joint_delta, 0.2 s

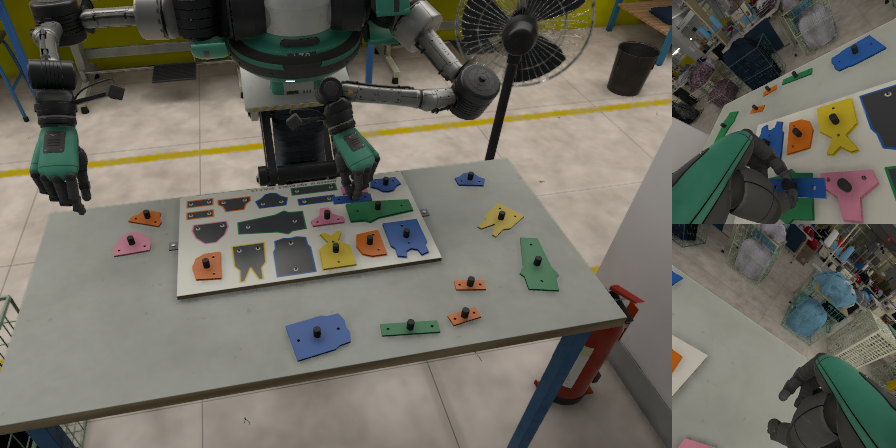R joints 107 101 -92 116 77 -60 23, 465 -449 175, 0 0 -100, 100 -8 0, 13, tips 15 27 125, 15 66 125, 7 44 74, -10 40 66, -21 39 60. L joints 69 34 -82 131 28 -115 109, 396 67 62, 1 0 -100, -89 -46 -1, 2, tips 15 -35 124, 16 -58 125, 7 -45 63, -10 -43 56, -22 -42 51. Torso joints 198. Base. Camera 1261 -135 783, -72 14 -68, 19 98 0

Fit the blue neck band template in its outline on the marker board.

R501501501500502499498500t500500500i500500500m500500500r500500500l501500499 L632401370495622493670498t501490497i501510497m500500500r500500500l501500500 T499 B500500500
